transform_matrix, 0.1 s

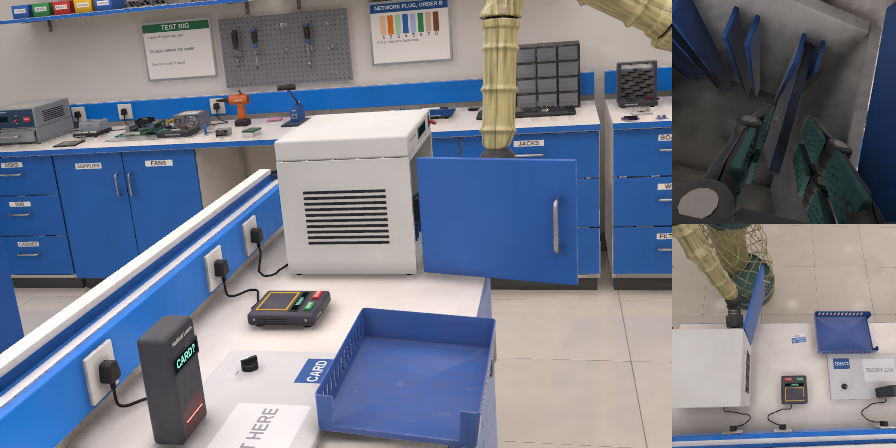R 692 -599 146, 64 -61 -45, 68 73 -2, 32. Camera 1771 966 690, -47 -84 -28, -86 51 -9
matrix: -0.346 0.682 0.645 0.692 0.296 0.731 -0.615 -0.599 -0.891 -0.022 -0.454 0.146; gripper: 0.032

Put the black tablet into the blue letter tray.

matrix: -0.346 0.681 0.646 0.713 0.295 0.732 -0.614 -0.618 -0.891 -0.022 -0.454 0.139
